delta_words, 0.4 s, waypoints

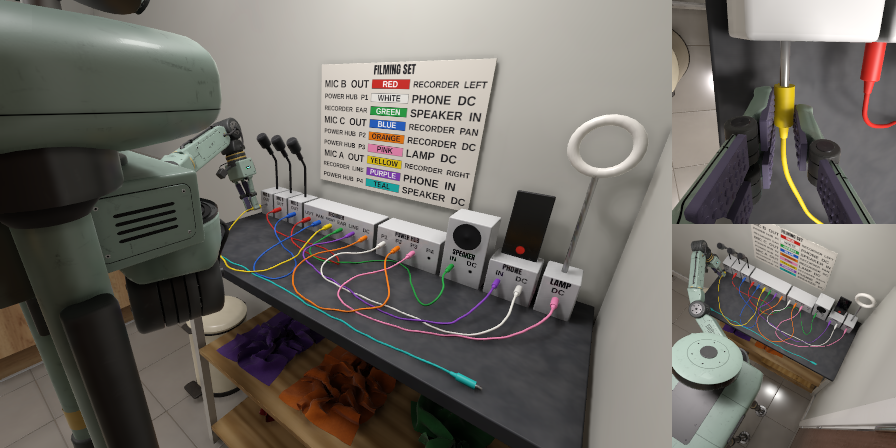R -265 350 1031, 31 94 -11, 75 -31 -58, 12. Base. Camera 1252, 1 37 93, 100 -3 0

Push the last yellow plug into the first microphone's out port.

R right 15 away 19 tipaway 0 close 12 B500500500
